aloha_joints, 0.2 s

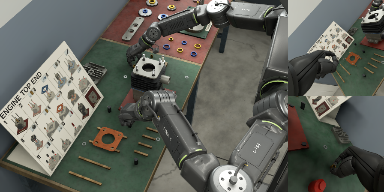R joints 72 28 -105 43 114 -27 -27, 676 -232 816, 0 0 -100, 87 49 0, 1, tips 13 29 104, 13 48 105, 5 37 57, -8 34 51, -18 33 46. L joints 124 81 -121 128 75 -58 36, 456 284 1072, 0 0 -100, -96 27 0, 0, tips 28 -65 79, 24 -92 102, 5 -34 54, -8 -32 49, -18 -32 46. Torso joints 762. Base. Camera 171 929 1954, 25 -64 -73, -93 -37 1
[2.169, 1.408, -2.109, 2.233, 1.309, -1.014, 0.634, 0.00, 0.028, -0.065, 0.079, 0.024, -0.092, 0.102, 0.005, -0.034, 0.054, -0.008, -0.032, 0.049, -0.018, -0.032, 0.046, 1.255, 0.497, -1.830, 0.756, 1.995, -0.474, -0.476, 0.02, 0.013, 0.029, 0.104, 0.013, 0.048, 0.105, 0.005, 0.037, 0.057, -0.008, 0.034, 0.051, -0.018, 0.033, 0.046, 0.762, 0.000, 0.000, 0.000]

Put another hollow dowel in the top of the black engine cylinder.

[2.169, 1.409, -2.109, 2.234, 1.309, -1.014, 0.634, 0.00, 0.028, -0.065, 0.079, 0.024, -0.093, 0.102, 0.005, -0.034, 0.054, -0.008, -0.031, 0.049, -0.018, -0.032, 0.046, 1.301, 0.530, -1.867, 0.830, 1.961, -0.472, -0.402, 0.00, 0.014, 0.037, 0.102, 0.014, 0.041, 0.103, 0.005, 0.037, 0.055, -0.008, 0.034, 0.050, -0.018, 0.033, 0.045, 0.762, 0.000, 0.000, 0.000]
